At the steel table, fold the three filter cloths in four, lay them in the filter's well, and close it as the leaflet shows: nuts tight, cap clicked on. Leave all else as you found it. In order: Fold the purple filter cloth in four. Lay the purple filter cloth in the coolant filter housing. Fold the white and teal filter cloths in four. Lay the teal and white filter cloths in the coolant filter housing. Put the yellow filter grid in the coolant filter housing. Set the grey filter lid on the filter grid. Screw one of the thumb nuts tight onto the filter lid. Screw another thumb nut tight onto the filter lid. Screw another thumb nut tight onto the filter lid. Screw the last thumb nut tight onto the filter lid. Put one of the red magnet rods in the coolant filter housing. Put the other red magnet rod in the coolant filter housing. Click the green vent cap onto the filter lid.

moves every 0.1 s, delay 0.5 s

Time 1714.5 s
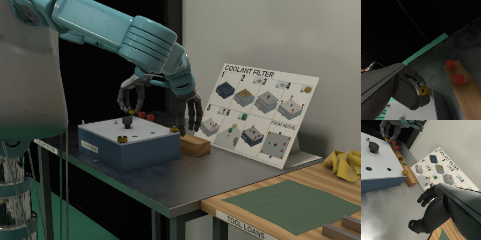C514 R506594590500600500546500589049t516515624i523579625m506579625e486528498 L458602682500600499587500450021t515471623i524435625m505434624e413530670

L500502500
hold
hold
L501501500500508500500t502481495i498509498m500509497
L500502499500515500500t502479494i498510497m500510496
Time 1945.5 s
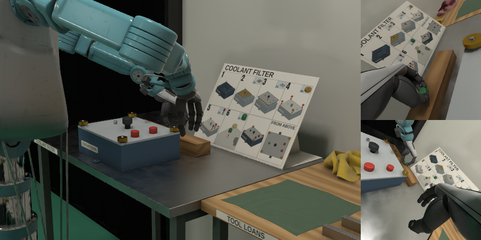C514 R506594590500600500546500589049t516515624i523579625m506579625e486528498 L495615672500600500401500485014t516466623i524439624m506436625e404539677

L500499500
L500496500
L500493500
L500491500
L500489500
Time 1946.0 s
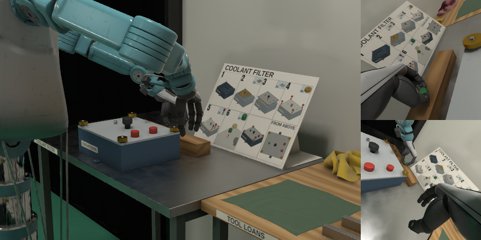C514 R506594590500600500546500589049t516515624i523579625m506579625e486528498 L495615672500600500401500485014t516467624i523439624m506437625e404539677

L499486501
L499483500
L498481500
L497480499
L496482499
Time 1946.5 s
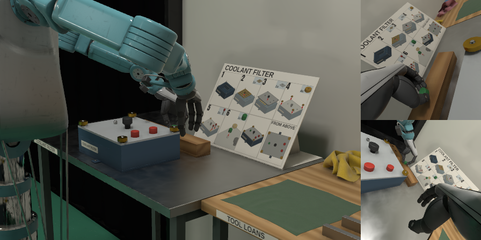C514 R506594590500600500546500589049t516515624i523579625m506579625e486528498 L494613671500600500401500485014t516467624i523439624m506437625e404537678

L492485499
L487487499e491490514
L480489497
L474490496
L469492494t499490497m500508497
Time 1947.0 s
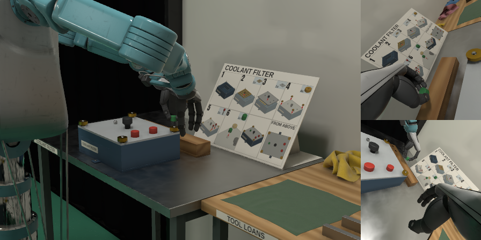C514 R506594590500600500546500589049t516515624i523579625m506579625e486528498 L494604671500600500401500485014t516467624i523439624m506437625e402533683

L468494493t499488496i499504499m500509496
L468497493t499486495i499505498
L469499492t499485495i499506498m500510495
L468500491
L467501490e479500510
